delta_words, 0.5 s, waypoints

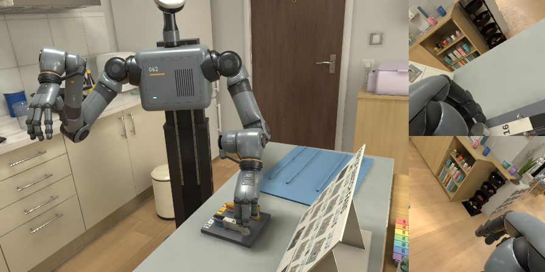R -470 271 900, 1 100 0, -9 0 -100, 96, tips 17 -13 122, 29 106 123, 6 107 125, -18 107 121. L 72 530 751, 1 100 0, 24 0 97, 16, tips 16 -30 123, 25 -62 125, 6 -62 125, -13 -42 57. Base. Camera 596, -3 34 94, 100 7 0

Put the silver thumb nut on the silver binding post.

R right 0t500500500 L right 2 down 3 away 3 tipaway 0 close 15t502487497i499508497m500507497r500501501 B500500500
